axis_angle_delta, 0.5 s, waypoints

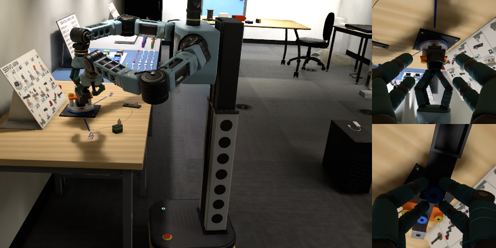R 534 -60 169, 0 0 -100, 87 50 0, 12, tips 19 -14 131, 19 14 131, -19 14 131, -19 -14 131. L 493 76 189, 19 -68 -71, 96 27 0, 54, tips 19 35 131, 19 -35 131, -19 -35 131, -19 35 131. Base. Camera 315 1659 674, -14 -92 -37, -99 13 6

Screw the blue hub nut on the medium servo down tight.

right rotation: -0.04 0.01 -1.00 0.1; gripper: 0.0; thumb: 0.0 0.9 -0.1; index: 0.0 -1.1 -0.1; middle: 0.0 -1.0 -0.1; ring: 0.0 1.1 -0.1
left position: 0.0 0.0 0.0; thumb: 0.0 -0.1 0.0; index: 0.0 0.0 0.0; middle: 0.0 0.0 0.0; ring: 0.0 0.0 0.0
base: 0.0 0.0 0.0
